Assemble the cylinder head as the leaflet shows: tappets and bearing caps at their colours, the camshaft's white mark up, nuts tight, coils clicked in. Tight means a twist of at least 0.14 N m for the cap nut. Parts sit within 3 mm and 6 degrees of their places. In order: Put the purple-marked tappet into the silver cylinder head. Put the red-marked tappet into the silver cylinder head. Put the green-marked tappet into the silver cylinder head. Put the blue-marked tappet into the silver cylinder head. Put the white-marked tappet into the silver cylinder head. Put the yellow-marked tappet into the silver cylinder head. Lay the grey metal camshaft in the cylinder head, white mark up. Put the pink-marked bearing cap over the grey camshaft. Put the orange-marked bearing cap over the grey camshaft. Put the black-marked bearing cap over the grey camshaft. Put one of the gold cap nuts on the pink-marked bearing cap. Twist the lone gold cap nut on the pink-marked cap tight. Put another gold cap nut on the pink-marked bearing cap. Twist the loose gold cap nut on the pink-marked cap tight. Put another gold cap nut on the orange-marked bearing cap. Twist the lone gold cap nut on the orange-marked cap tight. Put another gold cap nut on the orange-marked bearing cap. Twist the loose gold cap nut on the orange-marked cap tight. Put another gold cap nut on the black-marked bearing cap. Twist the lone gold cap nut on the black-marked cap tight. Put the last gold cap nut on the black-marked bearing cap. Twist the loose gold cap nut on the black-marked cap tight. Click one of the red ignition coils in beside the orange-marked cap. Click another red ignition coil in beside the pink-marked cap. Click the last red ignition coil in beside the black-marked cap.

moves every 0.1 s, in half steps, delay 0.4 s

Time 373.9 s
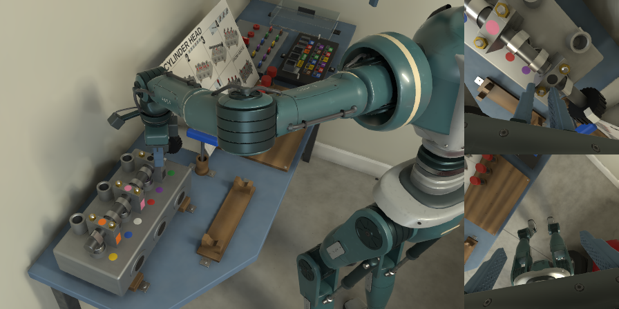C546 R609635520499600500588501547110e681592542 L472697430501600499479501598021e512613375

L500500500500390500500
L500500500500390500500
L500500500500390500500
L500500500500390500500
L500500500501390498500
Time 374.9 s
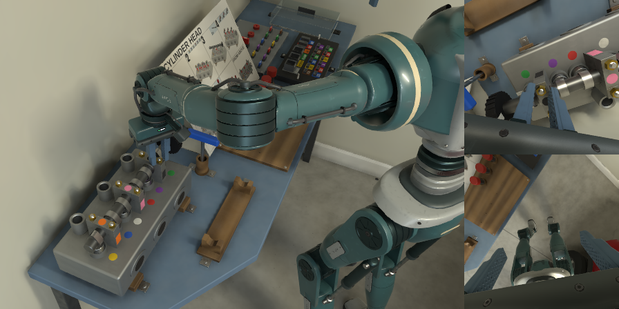C546 R609635520499600500588501547110e681592542 L472697430501600499421500439021e512611376

L500500500500390500500
L500500500500390500500
L499500502500392500500
L500500500500390500500
L500500500500390500500
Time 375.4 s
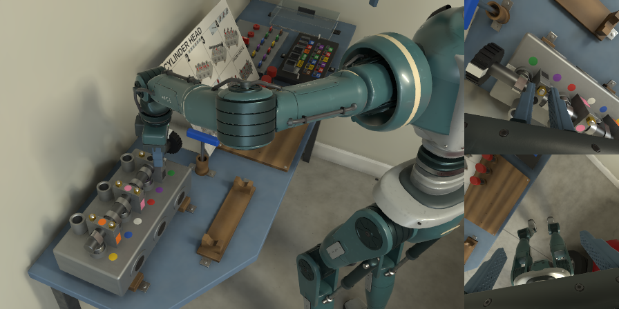C546 R609635520499600499588501547110e681592542 L472697430501600499509499400021e512611376

L500500500500390500500
L500500500500398500500
L500500500500436500500
L500498500500476500500
hold
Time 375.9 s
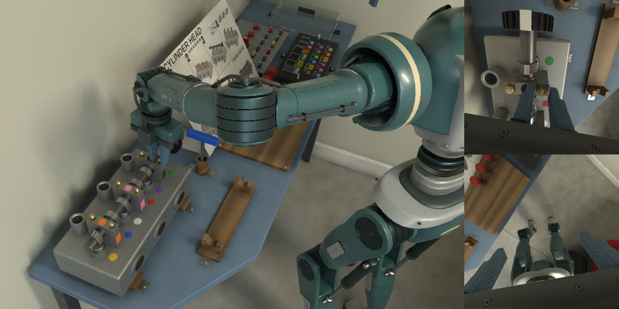C546 R609635520499600500588501547110e681592542 L472697430501600499589498455021e512610376

L500500500500500500479
hold
hold
hold
L498500499500508500500
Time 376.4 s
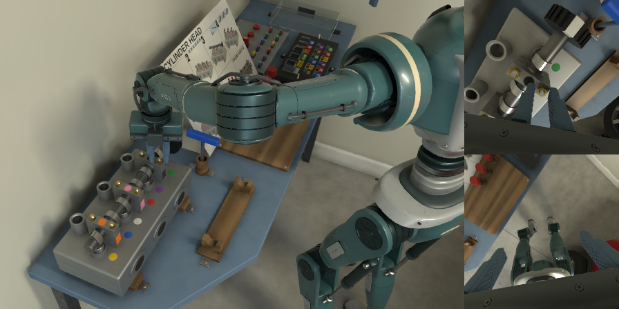C546 R609635520499600500588501547110e681592542 L472697430502600499600498502021e512610377

L498500499500546500500
L498500499500588500500e502506494
L498500499500610500500
L498500499500612500500
L498500499502612501500
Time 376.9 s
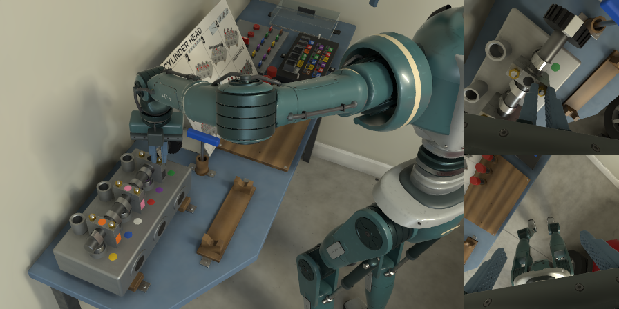C546 R609635520499600500588501547110e681592542 L472697430502600499600498500012e512610377

L498500499502614501500
L498500499500614500500
L498500499499614502500
L498500499499612502500
L498500499500614500500
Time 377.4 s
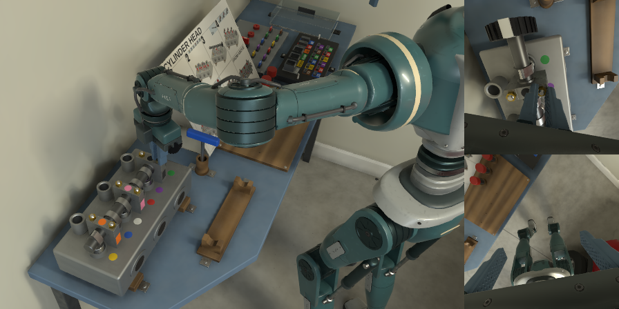C546 R609635520499600500588501547110e681592542 L472697430502600499560498420012e512611376

L497500501500614500500
L497500501500614500500
L497500501502614501500e502508494
L497500501502612501500
L497500501502612501500
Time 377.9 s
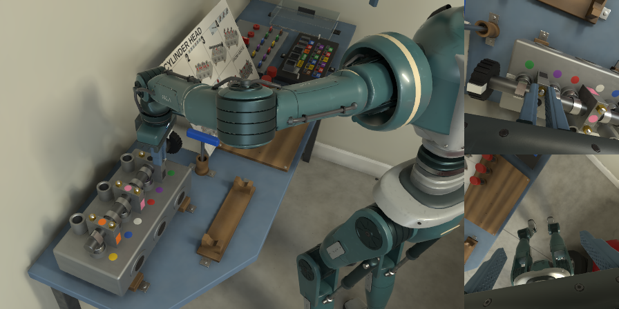C546 R609635520499600499588501547110e681592542 L472697430502600499461499408012e512611376

L497500501500614500500
L497500501500614500500
L499500502502614501500
L499500502502614501500
L499500502502612501500
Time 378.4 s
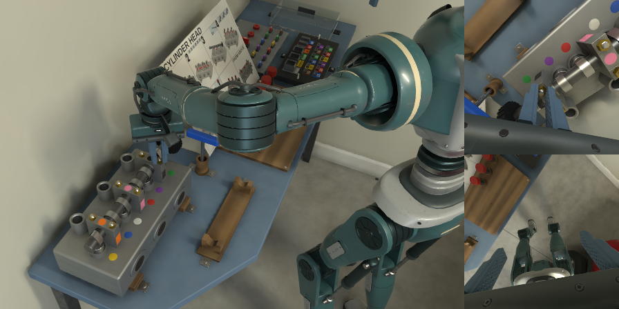C546 R609635520499600500588501547110e681592542 L472697430502600499401502486012e512612375

L500500500502614501500
L500500500502606501500
L500498500499568502500
L500498500499528502500
L500500500500508500500
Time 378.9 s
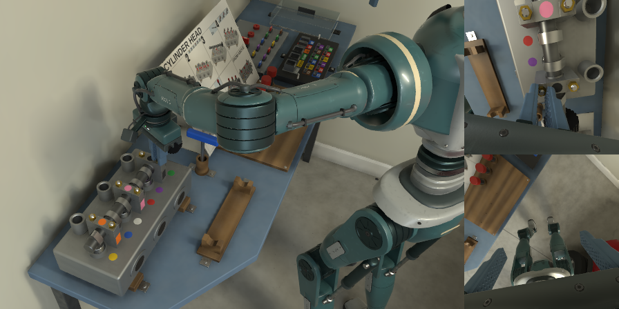C546 R609635520499600500588501547110e681592542 L472698430502600499438502579012e512613375

hold
L500500500500502500511
hold
hold
hold
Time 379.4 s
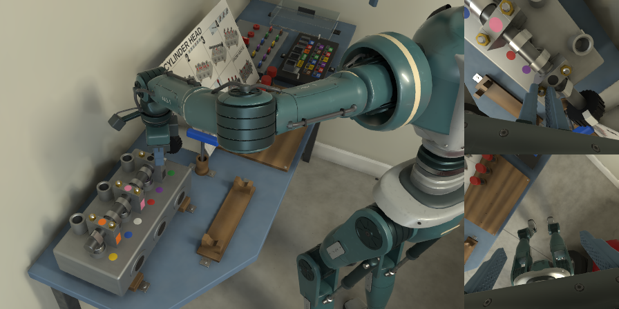C546 R609635520499600499588501547110e681592542 L472698430501600499483501599012e512613375

hold
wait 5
L497490501500498500500
L495478502500494500500
L485478506500484500500
L475488511500474500500
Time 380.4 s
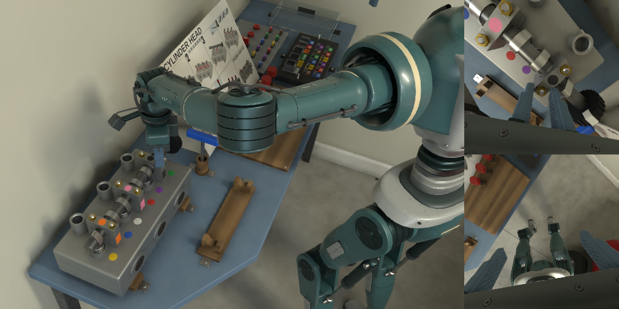C546 R609635520499600500588501547110e681592542 L472698430501600499484501599023e512613375

L470498513500468500500
L468502512500466500500
L470506513500466500500
L473510512500468500500
L482516509500476500500
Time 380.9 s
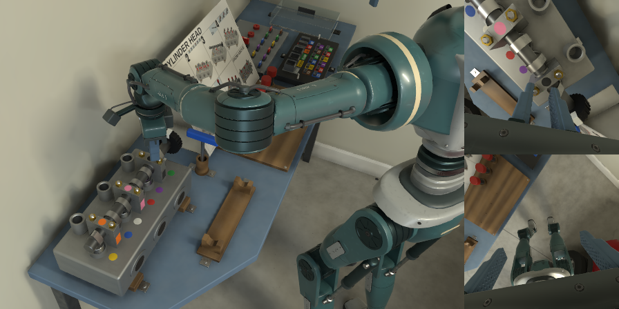C546 R609635520499600500588501547110e681592542 L468694432501600499470501595023e511614376

L490520503500484500500
L497514501
hold
L500500500
L500500500500500500477
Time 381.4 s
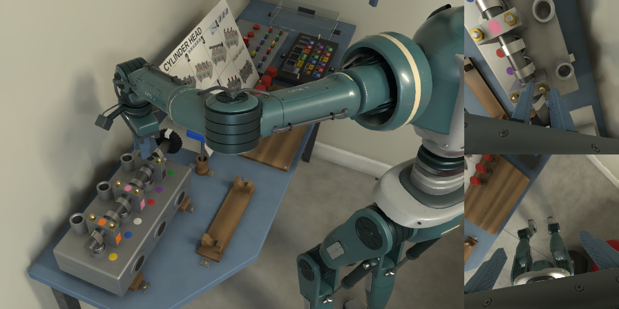C546 R609635520499600500588501547110e681592542 L461697435501600499446502584023e508619380

hold
hold
hold
L500500500500506500500
L498500499500532500500
L498500499500556500500
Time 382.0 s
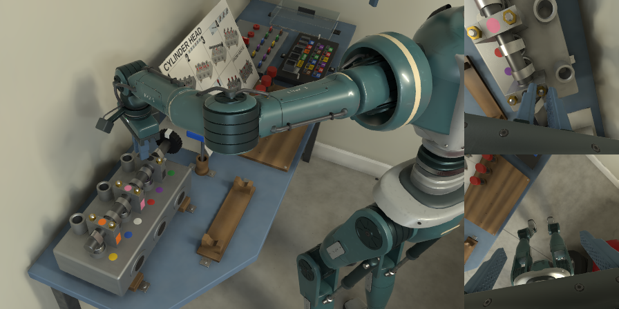C546 R609635520499600500588501547110e681592542 L461698434502600499444502583013e507620381

L499500502500546500500
hold
hold
hold
L500500500500504500511
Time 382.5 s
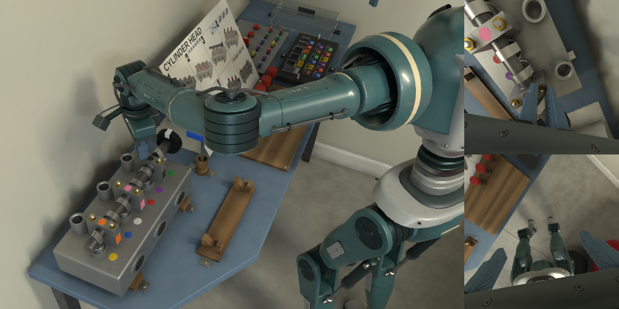C546 R609635520499600499588501547110e681592543 L461698434502600499462502593012e507620381

hold
hold
L500500500
hold
hold
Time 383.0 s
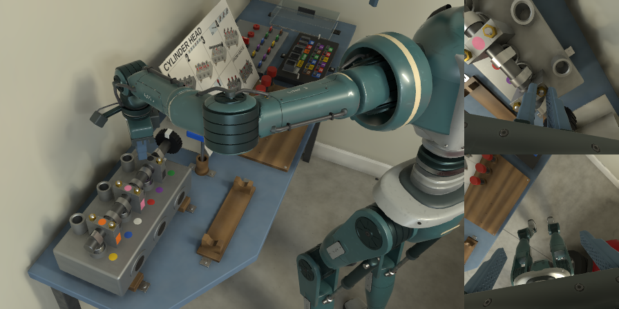C546 R609635520499600500588501547110e681592542 L461698435502600499471502596020e507620381

L500482500
L503466503500500500521
L516464520
L534474541
L550492564
L562508578
L568516585
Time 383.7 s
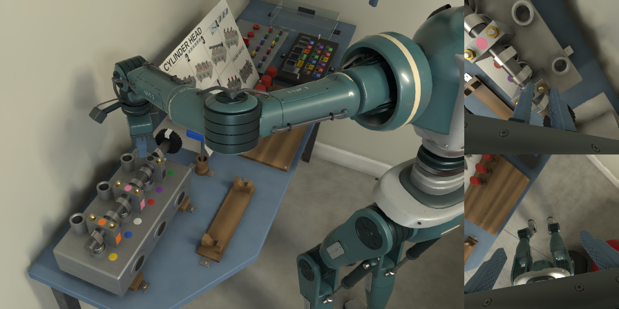C546 R609635520499600500588501547110e681592542 L461694435502600499471502596024e508619380

L570516587
L570514587
L570514585
L570514585e481544561
L568514585e485546569
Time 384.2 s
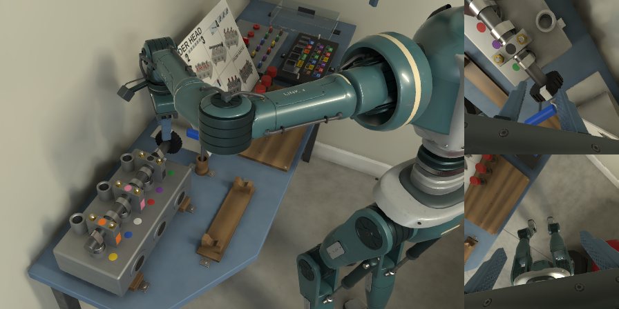C546 R609635520499600500588501547110e681592542 L475693451501600498471502596044e505624385

L568514587e489550575
L568516585e494550578
L568514585
L570514585
L570516585
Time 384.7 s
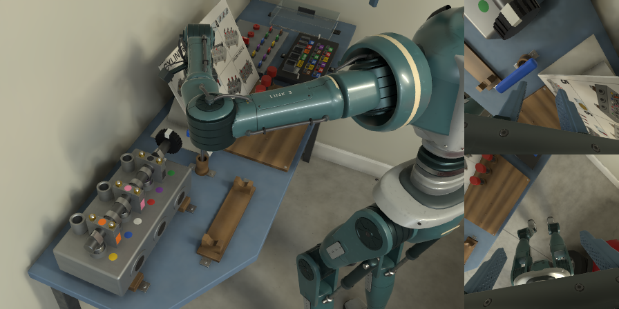C546 R609635520500600500588501547110e681592542 L493696474501600499471502596044e500637401

L568516585
L570514585
L570514585
L568514587
L566516584
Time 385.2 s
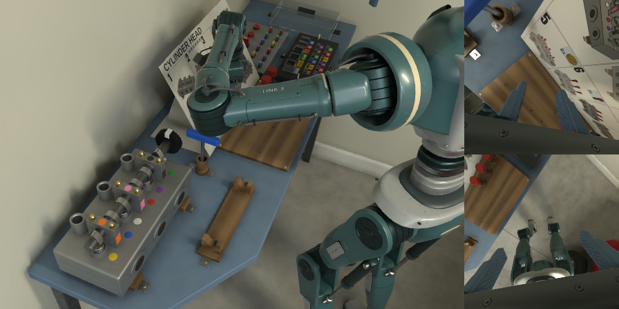C546 R609635520500600500588501547110e681592542 L512700497501600498471502596044e500649424

L563516576502500501500
L553518562
L533522541
L514524520
L503518503
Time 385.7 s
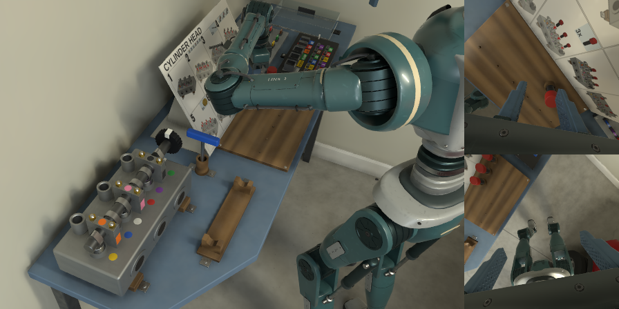C546 R609635520499600500588501547110e681592542 L530704520501600498471502596044e509656449

L500506500
hold
hold
L497512501
L497526501
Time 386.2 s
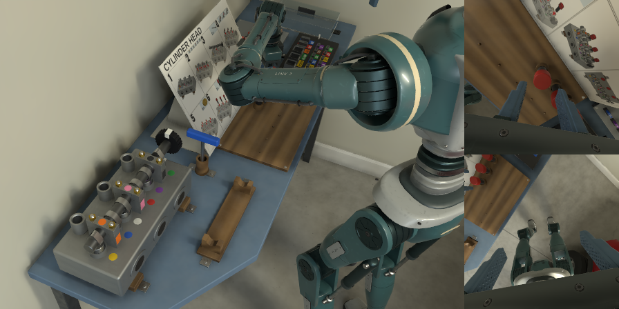C546 R609635520499600500588501547110e681592542 L538710529500600499471501596044e515659458

L499532502
L499530502
L500530500
L498528499
L500526500
L500522500
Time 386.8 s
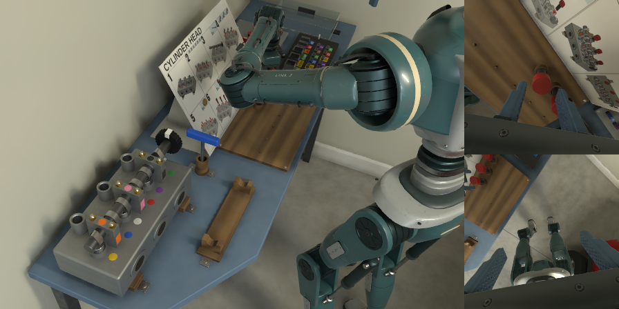C546 R609635520499600500588501547110e681592542 L537714530500600499471501596044e516660458

L500514500
hold
hold
L500500500500500500460
L500500500500500500460
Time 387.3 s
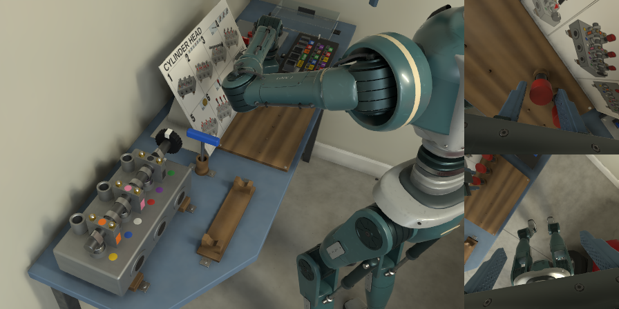C546 R609635520499600500588501547110e681592542 L537721530500600499471501596044e518663458

L500500500500500500461
hold
hold
hold
L500482500e493486502
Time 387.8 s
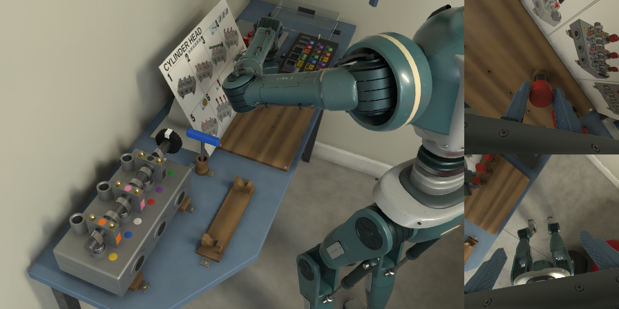C546 R609635520499600500588501547110e681592542 L537722530500600499471501596031e518663458

L500460500
L497434497
L492418491
L479410476
L460416457
L443436438
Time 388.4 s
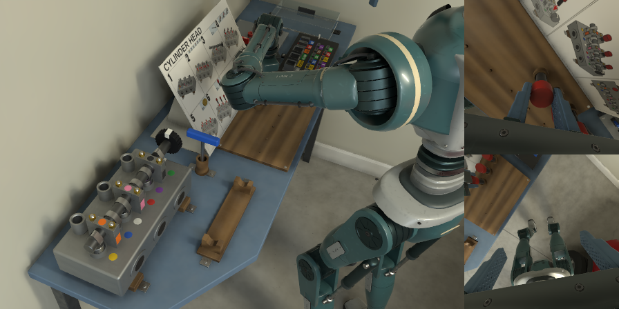C546 R609635520499600500588501547110e681592542 L537718530500600499472501596030e517661458

L432456426
L428470420
L428474420
L426474420
L426476420
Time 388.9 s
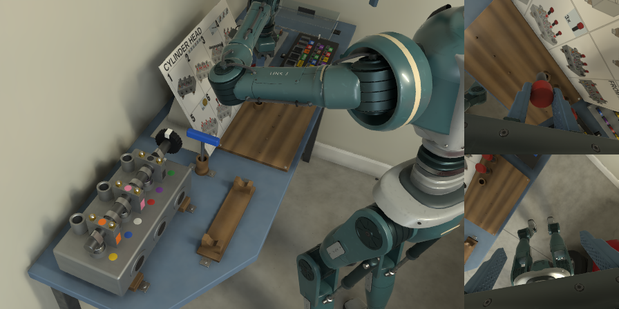C546 R609635520499600499588501547110e681592543 L529697521500600500471500596030e508653450

L426474420
L426474420
L426474420
L426474420
L426474420
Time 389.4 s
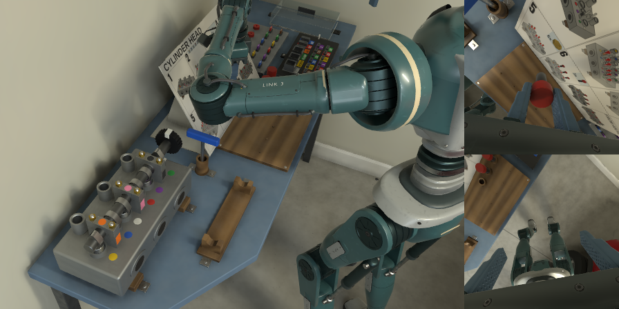C546 R609635520499600499588501547110e681592543 L510690500500600499471501596030e500647427

L428474420
L426476420
L427478418
L429480417
L430484415
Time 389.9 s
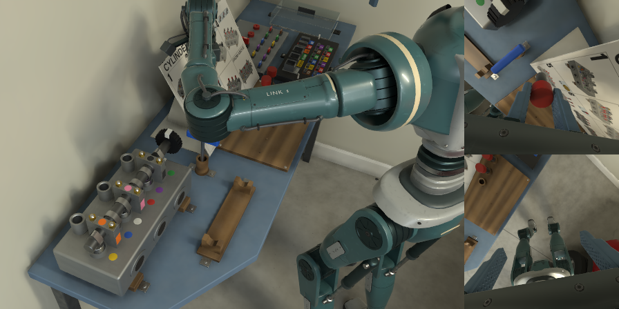C546 R609635520499600499588501547110e681592543 L490683479501600499472501596030e499637405

L430490413
L433494412
L436498410
L438500409
L439506405e515482475
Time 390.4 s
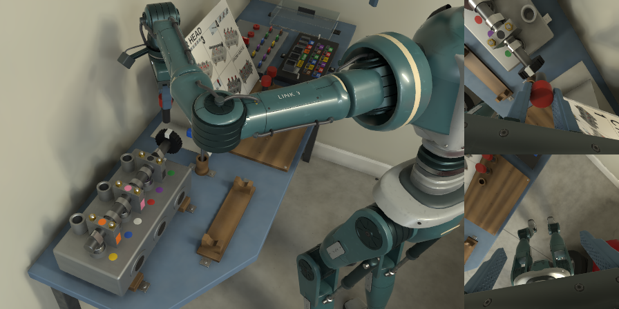C546 R609635520499600499588501547110e681592543 L471677457501600499471501596030e503627389

L442510404e513488479
L444514405e509492486
L446516405e504496493
L448520404
L448522404
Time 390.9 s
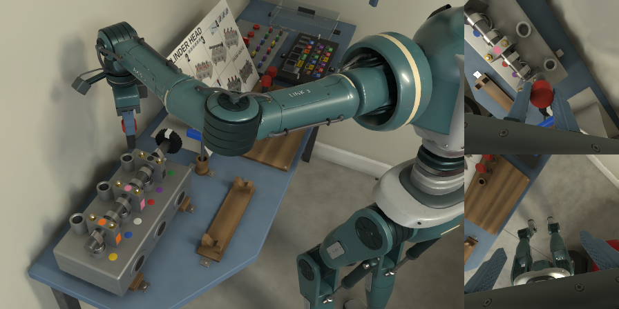C546 R609635520499600499588501547110e681592542 L454677432502600499471501596030e507620381

L452520412
L457518422
L468514440
L479508461
L491504482
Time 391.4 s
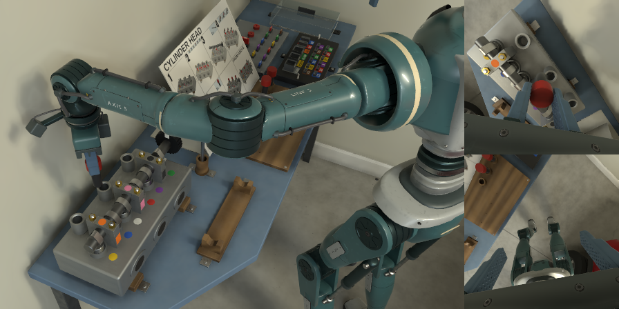C546 R609635520499600499588501547110e681592542 L439682407502600500471501596030e508620379

L498500495
hold
hold
L500512500
L500526500
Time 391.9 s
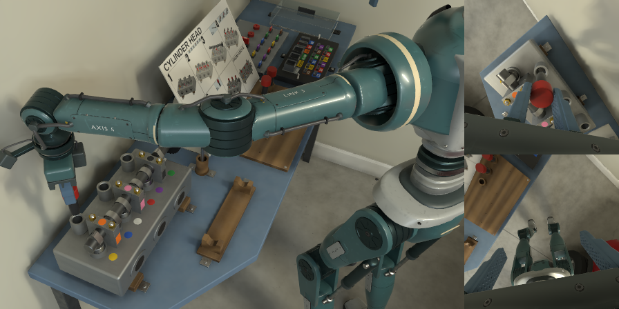C546 R609635520499600500588501547110e681592542 L432685393501600500471501596030e505624384

L500528500
L502524501
L502522501
L500524500
L500526500
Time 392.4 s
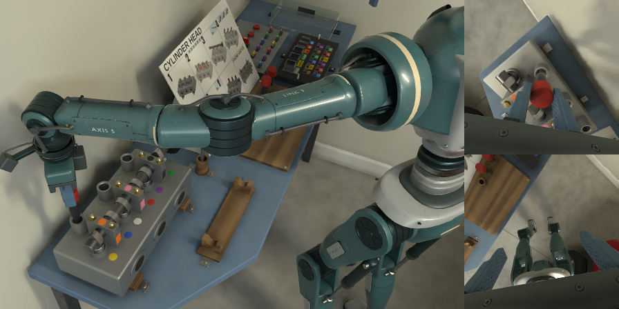C546 R609635520499600500588501547110e681592542 L432688393501600499471501596030e505624384

L500526500
L500526500
L500528500
L500528500
L500528500
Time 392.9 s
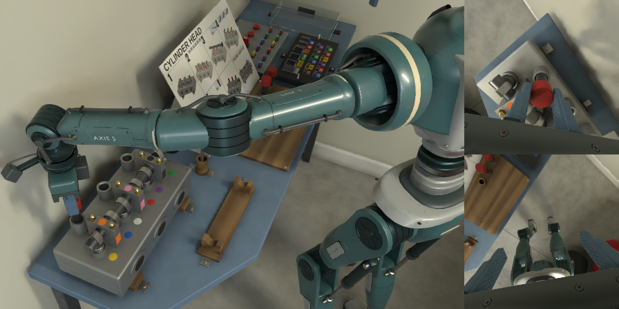C546 R609635520499600500588501547110e681592542 L432695393502600500471501596030e505626385

L500534500
L499542502
L499544502
hold
hold
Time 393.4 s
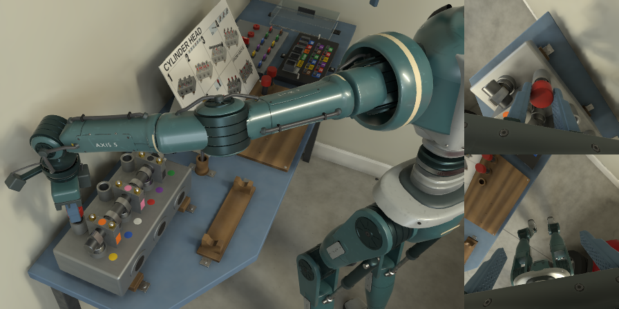C546 R610635520499600499588501547110e681592542 L432700393501600500471500596030e504628387

L499530502
L499518502
L499506502
L500496500
L500492500
hold
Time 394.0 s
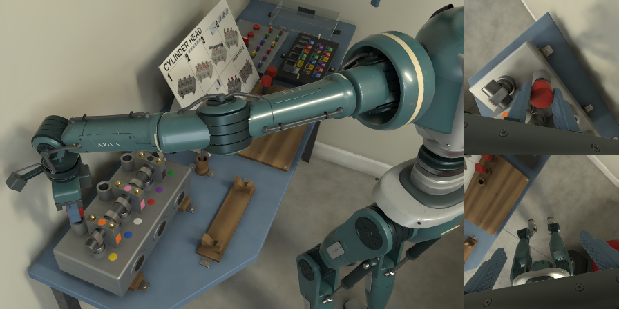C546 R610635520499600499588501547110e681592543 L432700393500600500470500596030e504628387

hold
hold
L500492500500500500513
hold
hold
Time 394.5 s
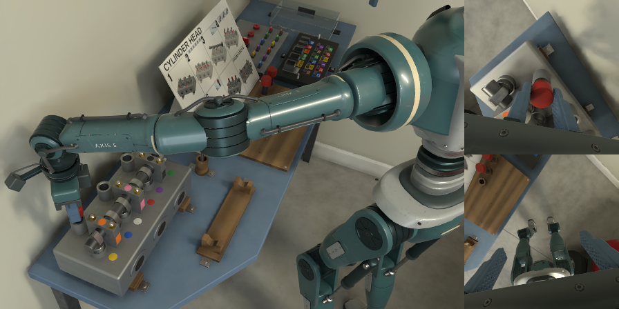C546 R609635520500600500588501547110e681592542 L432700393501600500471500596030e504627386

hold
hold
hold
hold
L500484500
L501464503
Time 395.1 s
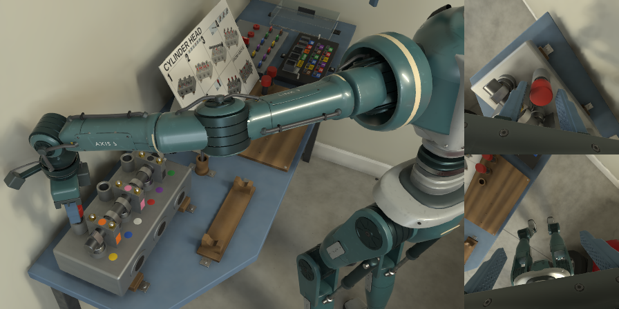C546 R609635520499600500588501547110e681592542 L432699393501600500471500596043e504627386

L506444506
L513438517
L530454542
L549478567
L561500580
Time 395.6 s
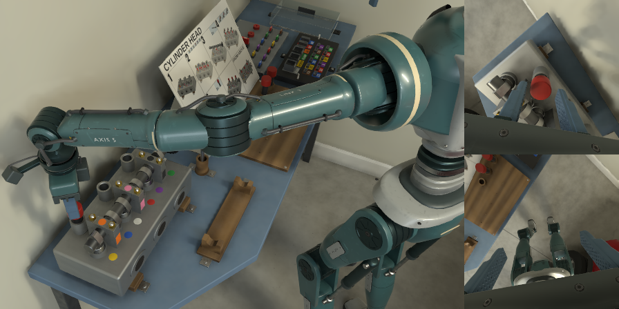C546 R609635520499600500588501547110e681592542 L432694393501600500471501596043e505625385

L566510586
L566514590e508496488
L564514590
L564514590
L566514590
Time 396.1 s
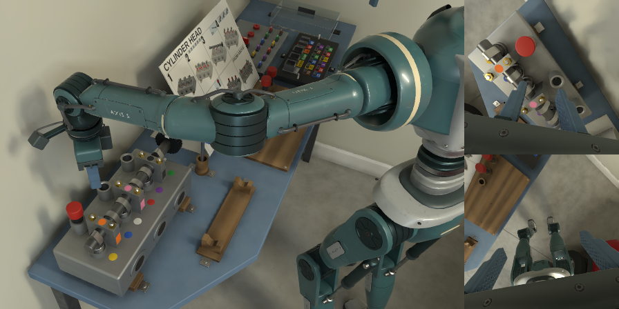C546 R609635520500600500588501547110e681592542 L443686408501600499471501596043e509617378

L567516588
L565516588
L564514590
L565514588
L565514588
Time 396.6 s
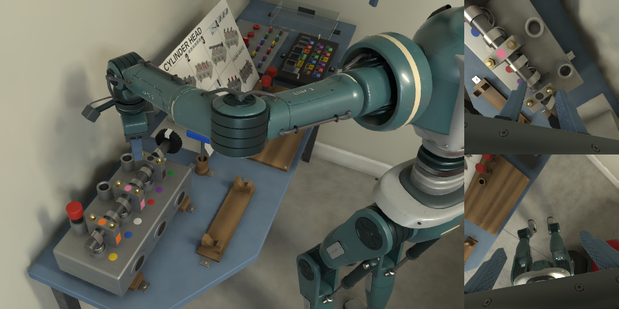C546 R609635520500600500588501547110e681592542 L461690432501600499471501596043e510617377

L565514588
L564514590
L564514590
L565514588
L565512588e485546575
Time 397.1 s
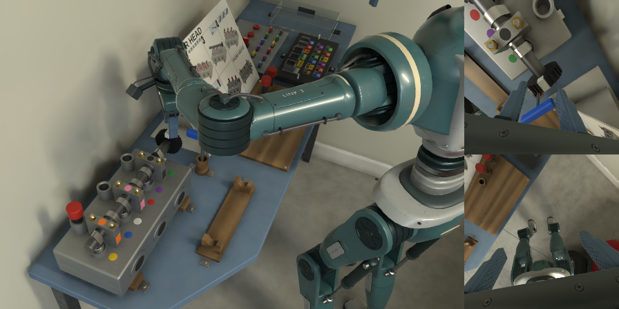C546 R609635520499600500588501547110e681592542 L478694455501600499471501596043e505624385

L565514588e489542583
L564514590
L565514588
L565514588500500500500
L565514588
